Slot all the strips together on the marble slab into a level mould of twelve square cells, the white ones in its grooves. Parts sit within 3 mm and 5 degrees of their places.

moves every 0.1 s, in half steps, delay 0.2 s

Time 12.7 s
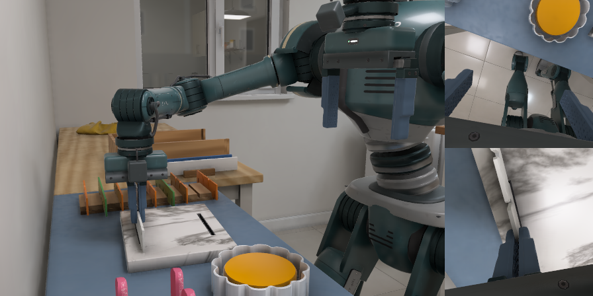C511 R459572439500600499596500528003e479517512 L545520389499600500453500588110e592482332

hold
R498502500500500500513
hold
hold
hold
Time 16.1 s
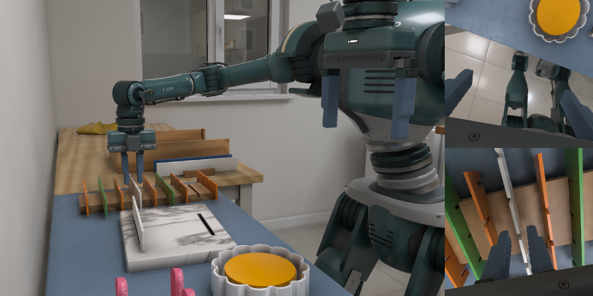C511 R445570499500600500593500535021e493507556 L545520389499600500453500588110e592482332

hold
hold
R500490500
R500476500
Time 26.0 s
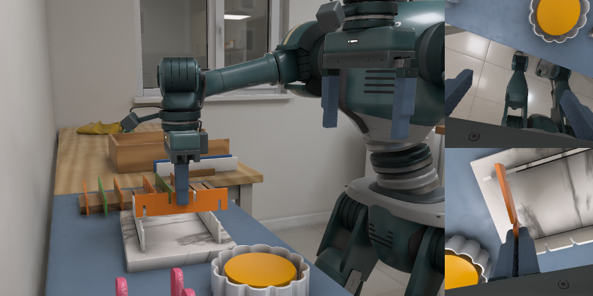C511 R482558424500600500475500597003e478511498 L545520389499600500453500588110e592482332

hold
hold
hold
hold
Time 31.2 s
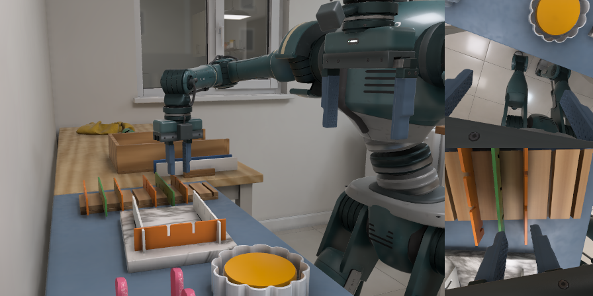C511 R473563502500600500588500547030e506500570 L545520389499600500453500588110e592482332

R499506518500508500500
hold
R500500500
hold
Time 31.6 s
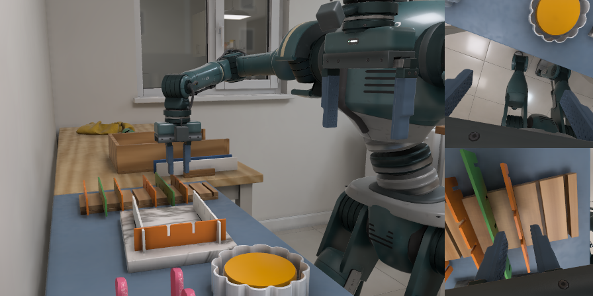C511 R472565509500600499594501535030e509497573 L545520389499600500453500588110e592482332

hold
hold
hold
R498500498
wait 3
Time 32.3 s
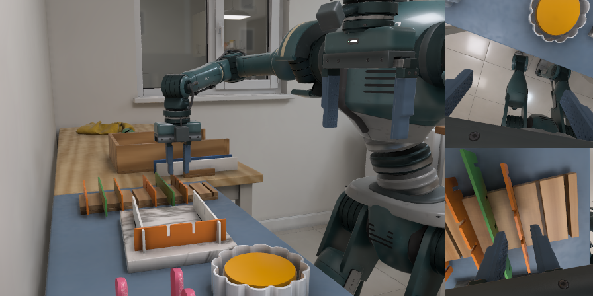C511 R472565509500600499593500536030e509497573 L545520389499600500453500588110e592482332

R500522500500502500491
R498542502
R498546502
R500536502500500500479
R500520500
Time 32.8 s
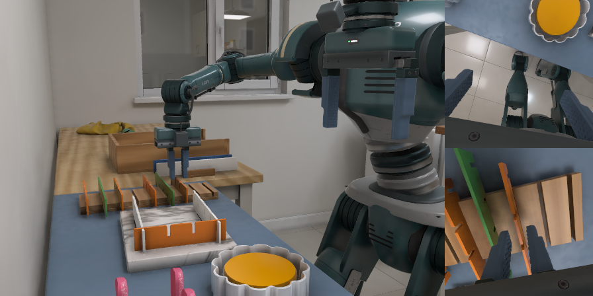C511 R472570509500600500594500535021e509499572 L545520389499600500453500588110e592482332

hold
hold
R500498500
R500486500
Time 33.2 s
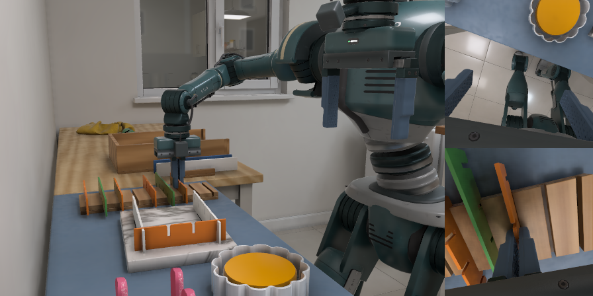C511 R472575509500600499594500535003e508500572 L545520389499600500453500588110e592482332

R500468500
R502446500
R502432498500498500500
R501444488500494500500
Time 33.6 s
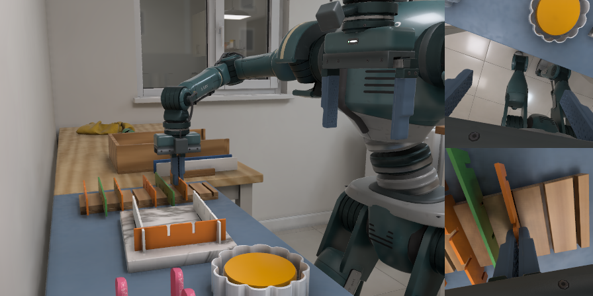C511 R472572509500600499594500535003e508499572 L545520389499600500453500588110e592482332

R502460474500486500500
R503474450500472498500
R504482426500458498500
R508488404500446500500e432534434
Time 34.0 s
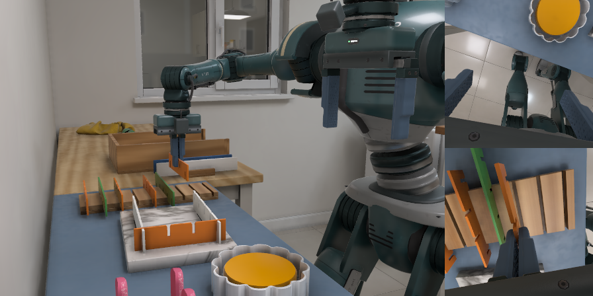C511 R472559505500600499591501542003e506499570 L545520389499600500453500588110e592482332

R509492388500438502500e425534415
R509496382500434502500e426532401
R509500382500432500500
R509502382500434500500
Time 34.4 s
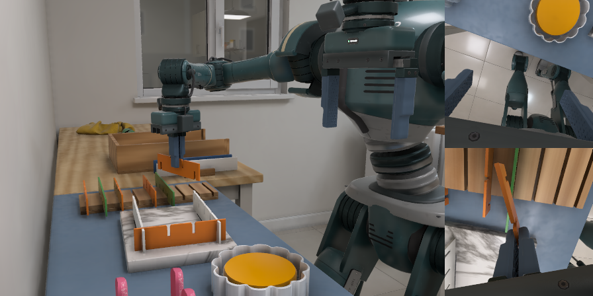C511 R474556486500600500569500572003e494505558 L545520389499600500453500588110e592482332

R509502380500434500500
R509506380500434500500
R509508384498434500500
R510508398498442500500
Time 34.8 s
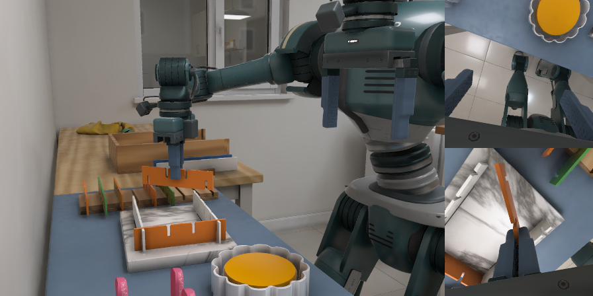C511 R476557460500600500525500597003e481511534 L545520389499600500453500588110e592482332

R507508416498454502500
R506506442500468502500
R502504466500480500500
R501502484
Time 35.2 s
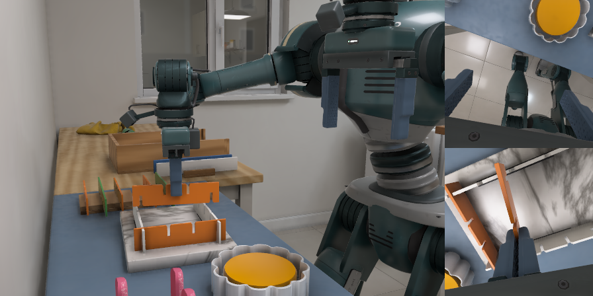C511 R478559436500600500479500598003e477512509 L545520389499600500453500588110e592482332

R500502496498498500500
R500500500
R500500502500500500500
hold
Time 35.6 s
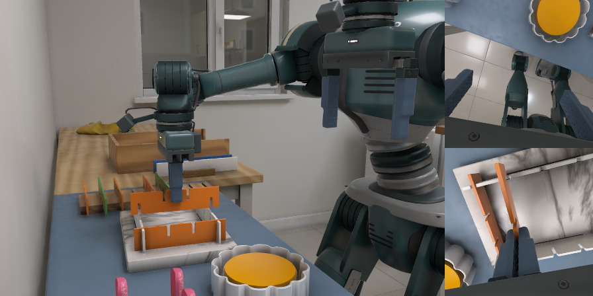C511 R478559433500600500472500596003e477512507 L545520389499600500453500588110e592482332

R500504502
R500510502498498500500
R500514500
R500518500500500500500
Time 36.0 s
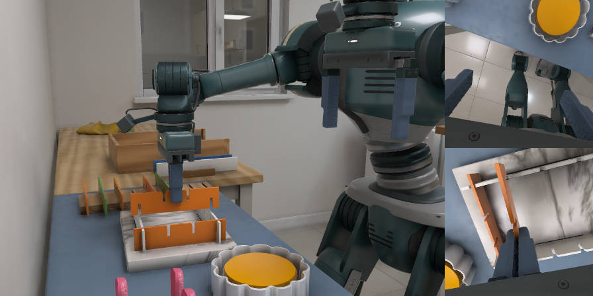C511 R478560433500600500472500596003e477512507 L545520389499600500453500588110e592482332

R500520500
R500524500
R500524500
R500522500
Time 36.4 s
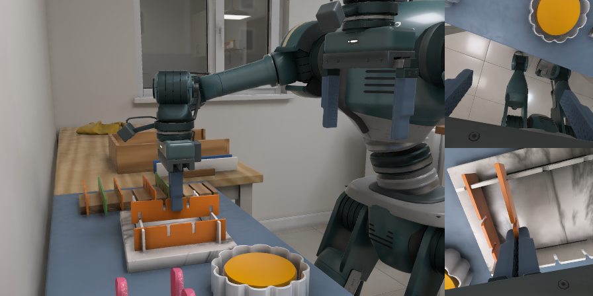C511 R478565433500600499472501596003e478515508 L545520389499600500453500588110e592482332

R500520500
R500522500
R500520500
R500516500
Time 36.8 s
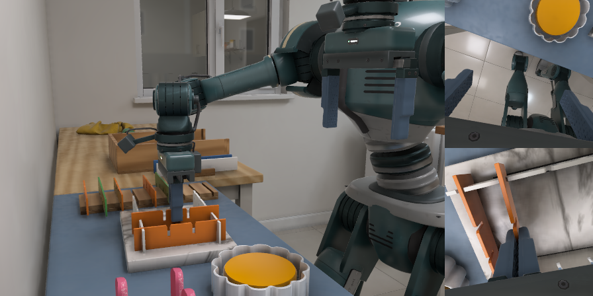C511 R478570433500600499472501596003e479517508 L545520389499600500453500588110e592482332

R500508500
R500504500
hold
hold
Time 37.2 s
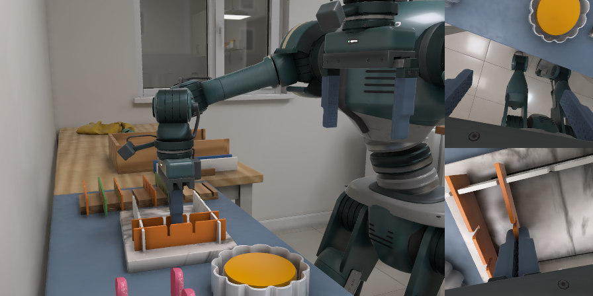C511 R478572433500600499472501596003e479518508 L545520389499600500453500588110e592482332

R500500500500500500500
hold
hold
hold
R500500500500500500513
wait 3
R500496500
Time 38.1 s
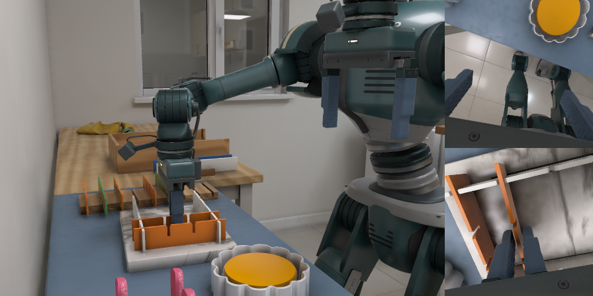C511 R479572433500600499471501596016e479518508 L545520389499600500453500588110e592482332

R500490500
R500478500
R500464500
R498458504500502500514
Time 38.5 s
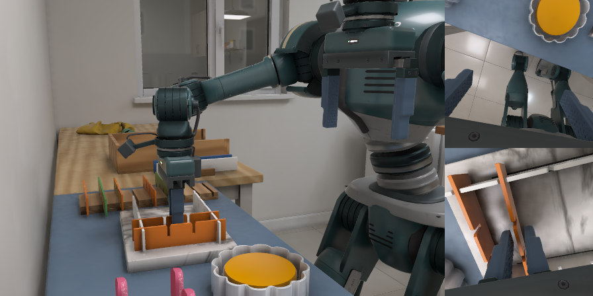C511 R478569433500600499472501596016e478517508 L545520389499600500453500588110e592482332

R495464514500508500500
R490474529500518500500
R483482551500532500500
R473486575500546500500
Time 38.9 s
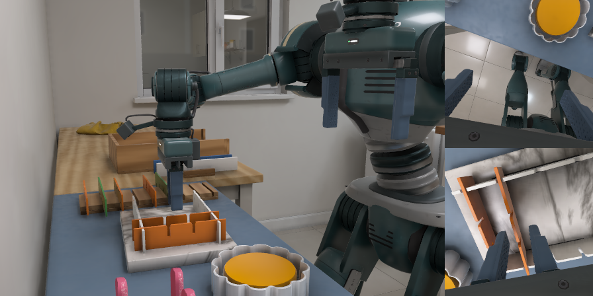C511 R478562435500600499476501597030e478514509 L545520389499600500453500588110e592482332

R468492594500558500500
R466496602500564500500
R463500608502566500500
R463502608502566498500
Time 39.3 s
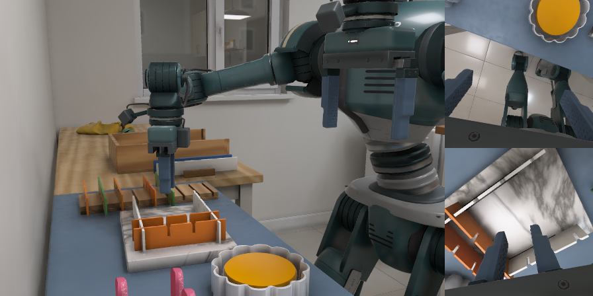C511 R470559456499600499520501598030e480512530 L545520389499600500453500588110e592482332

R464506606500568498500
R464510606500568500500
R463514608500566500500
R466518600500562500500
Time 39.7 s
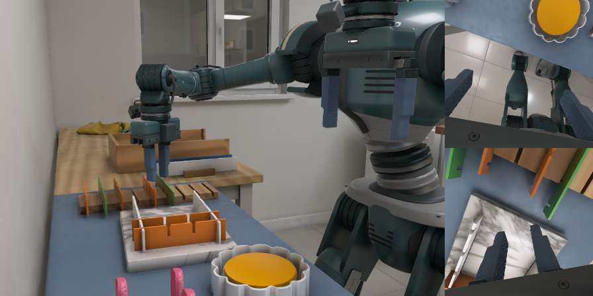C511 R463560476500600499561500579030e486510545 L545520389499600500453500588110e592482332

R469520588502556500500
R476518569502542500500
R485514545500528500500
R490510525500516500500
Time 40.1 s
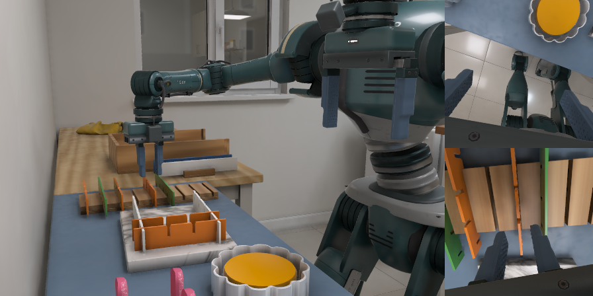C511 R455564499500600500591500542030e497506561 L545520389499600500453500588110e592482332

R495504512500506500500
hold
hold
R500522500500500500491
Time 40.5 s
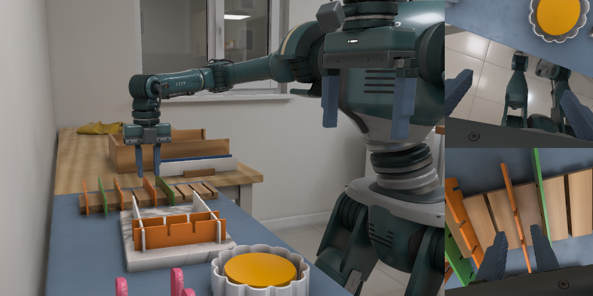C511 R454566502500600500594500535030e498505563 L545520389499600500453500588110e592482332

R500542500
R500544500
R498536500500500502479
R500522500
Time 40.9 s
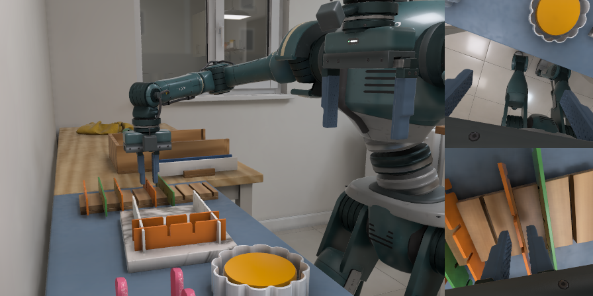C511 R454571502500600500594500535021e498506562 L545520389499600500453500588110e592482332

R500506500500500500500
hold
R500496500
R500484500
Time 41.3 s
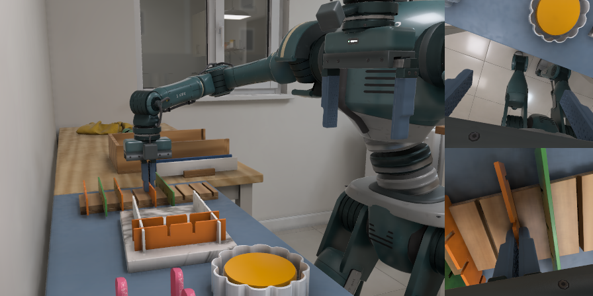C511 R454575502500600500594500535003e498508562 L545520389499600500453500588110e592482332

R500468502
R500446502
R502432498
R505442490500494500500
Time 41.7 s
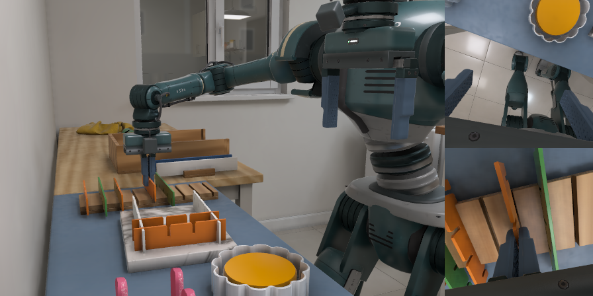C511 R454568503499600499594501535003e498506563 L545520389499600500453500588110e592482332

R507462480500484500500
R512476461500472498500
R520480441500458498500
R527486425500446500500
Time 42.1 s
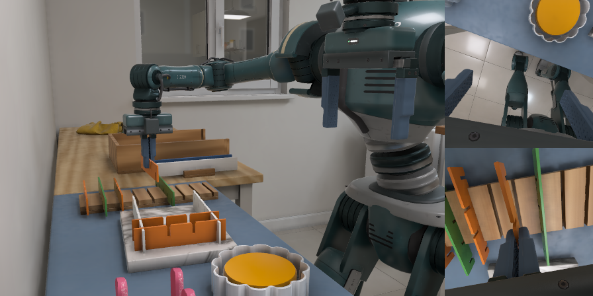C511 R455559499499600500590501543003e498504562 L545520389499600500453500588110e592482332

R531492416500438500500e461510448
R534496408500434500500
R532498408500434500500
R532502408500432500500
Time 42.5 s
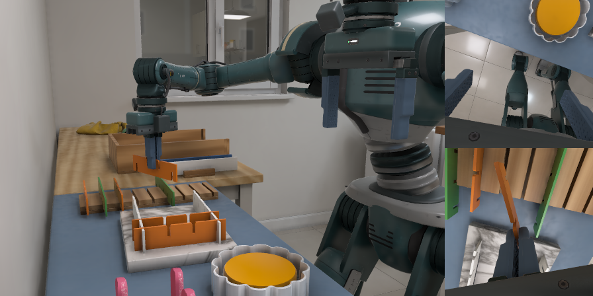C511 R461556482500600500565500576003e490507553 L545520389499600500453500588110e592482332

R532504410500434500500
R534506408500434500500
R532508410500434500500
R529510422500442500500
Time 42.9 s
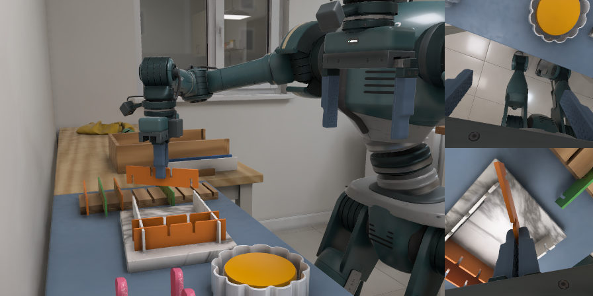C511 R470557459500600500512500599003e481511532 L545520389499600500453500588110e592482332

R522508435498454500500
R515506455498468500500
R510504475498480500500
R505504488
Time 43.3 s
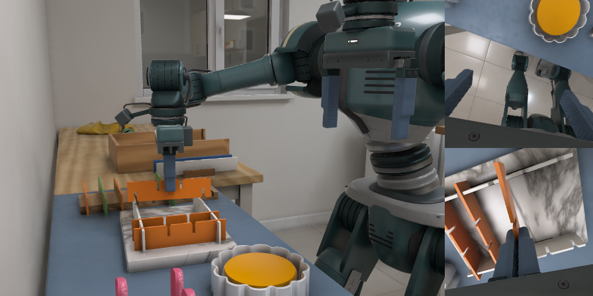C511 R475559445500600500476500597003e478513519 L545520389499600500453500588110e592482332

R502502496500498500500
R500500500
hold
hold
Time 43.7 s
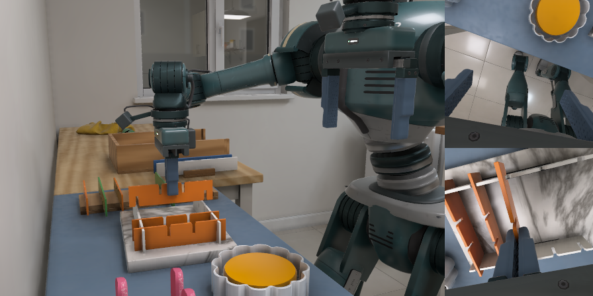C511 R476559443500600500472500596003e478513518 L545520389499600500453500588110e592482332

hold
R502506502
R502510502
R502514500
R500518500
R500522500
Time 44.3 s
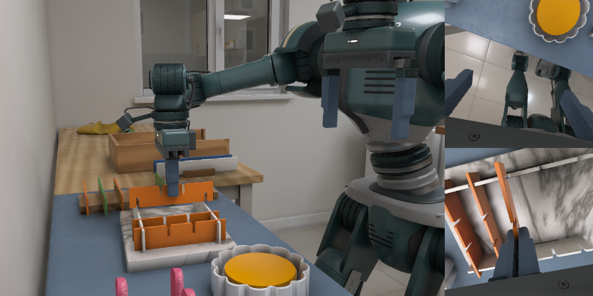C511 R476560444500600500472500596003e478513518 L545520389499600500453500588110e592482332

R498524500500500502500
R500522500
R500520500
R500522500
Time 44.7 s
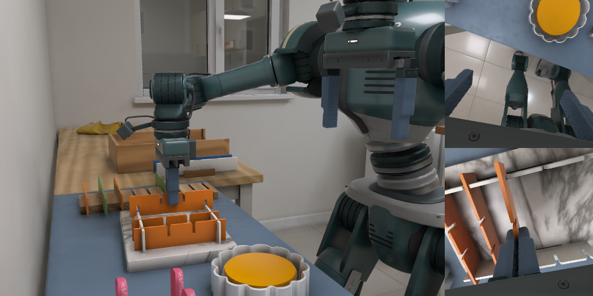C511 R476566443500600500472500596003e479516518 L545520389499600500453500588110e592482332

R500524500
R500520500
R500516500
hold
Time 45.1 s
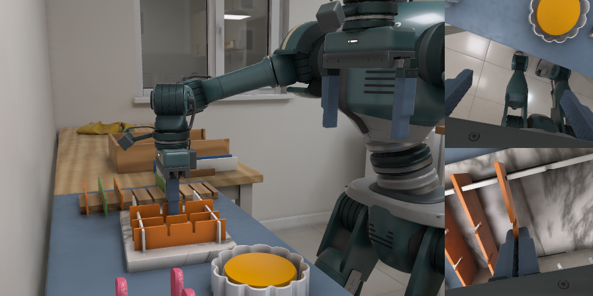C511 R476570444500600500472500596003e479518518 L545520389499600500453500588110e592482332

hold
R500502500
hold
R500502500498500500513
hold
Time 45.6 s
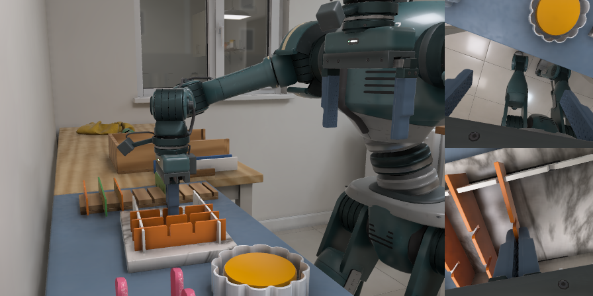C511 R476572444500600500472500596003e479518518 L545520389499600500453500588110e592482332

hold
hold
R500498500
R500490500
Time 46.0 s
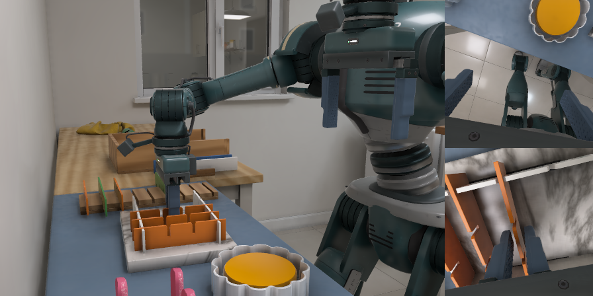C511 R476572444500600499472501596016e480518519 L545520389499600500453500588110e592482332

R500478500
R500466500
R498458502502500500514
R494462508502506500500
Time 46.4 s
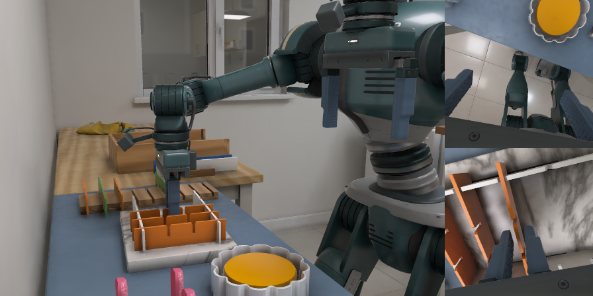C511 R476568444500600499472501596016e479516519 L545520389499600500453500588110e592482332

R487470517500514500500
R476480535500528500500
R463484550500542500500
R450490565500554500500
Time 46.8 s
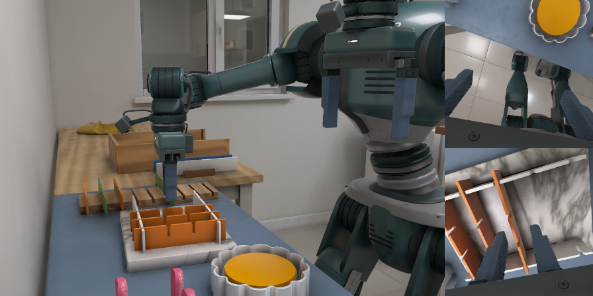C511 R474561446500600499479501598030e478514520 L545520389499600500453500588110e592482332

R443494577500562500500
R441498583500568500500
R439500582500568500500
R439504580500566500500
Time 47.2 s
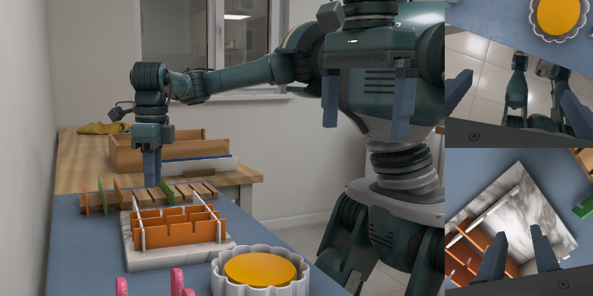C511 R462559461500600499522501597030e481511532 L545520389499600500453500588110e592482332

R439508580500566500500
R441516581500566500500
R441520579500566500500
R448520567500556500500
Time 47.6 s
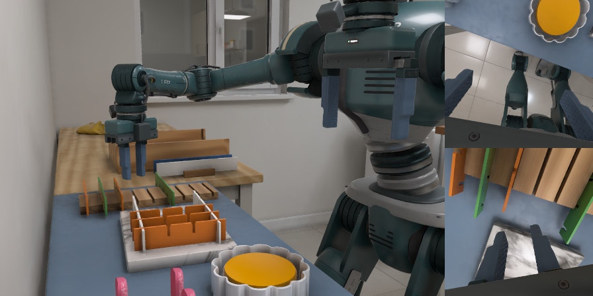C511 R447561482500600500572500569030e486510546 L545520389499600500453500588110e592482332

R459520556500546500500
R470514540500534500500
R482510525502520500500
R493506510502508500500
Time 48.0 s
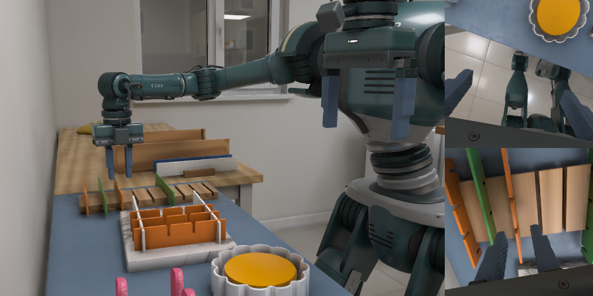C511 R437565495500600499592500538030e488510549 L545520389499600500453500588110e592482332

R498502502
hold
hold
R500522500500500502491
R498542500
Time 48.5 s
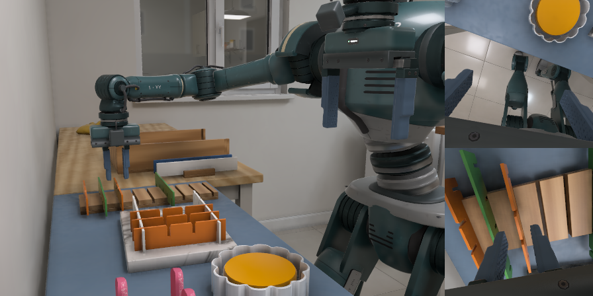C511 R436566496500600500594500535030e488510549 L545520389499600500453500588110e592482332

R500546502
R500536500500500500479
R500520500
R500506500
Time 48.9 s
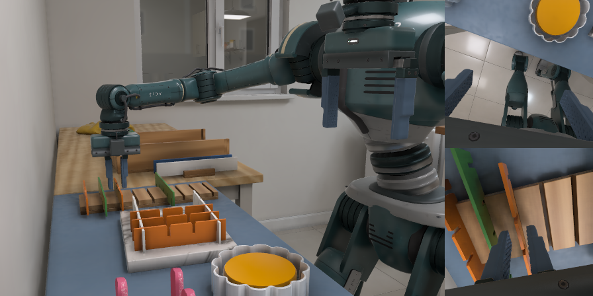C511 R436573496499600500594500535021e489512549 L545520389499600500453500588110e592482332

hold
R500498500
R500486500
R500466500
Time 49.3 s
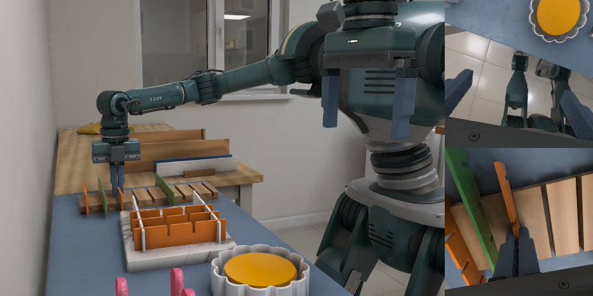C511 R436575496499600500594501535003e489513549 L545520389499600500453500588110e592482332

R500444502
R502432500500498500500
R506444492500492500500
R511460485500486500500
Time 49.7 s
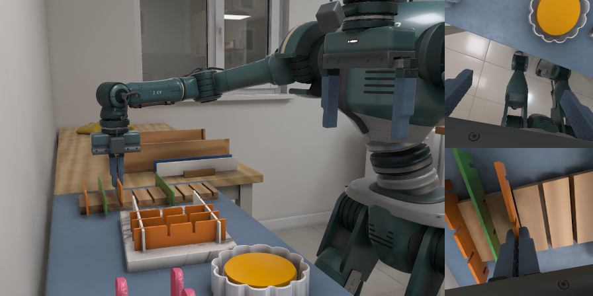C511 R436566496499600500594501535003e489509550 L545520389499600500453500588110e592482332

R524472471500472498500
R534480460500458498500
R545486447500446500500
R552492439500438500500
